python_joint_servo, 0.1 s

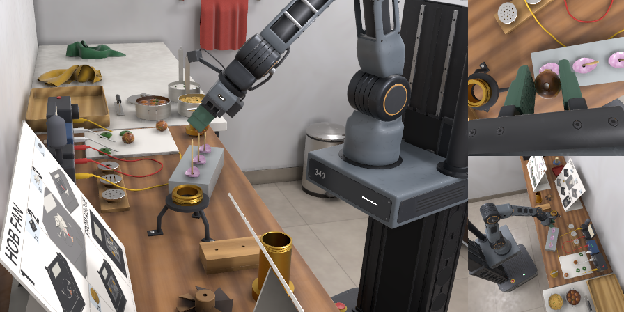R joints 3 7 123 125 -29 83, 507 -94 177, 49 -42 -77, -66 -75 -1, 32. Torso joints 484. Base. Camera 1089 912 576, -52 -77 -38, -84 55 3
arm.servo_j([0.044, 0.114, 2.139, 2.183, -0.504, 1.455])
arm.gripper.move(0.032)
torso.move(0.484)
base.move(0.000, 0.000, 0.000)

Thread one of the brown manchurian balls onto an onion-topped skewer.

arm.servo_j([0.032, 0.117, 2.142, 2.188, -0.499, 1.457])
arm.gripper.move(0.030)
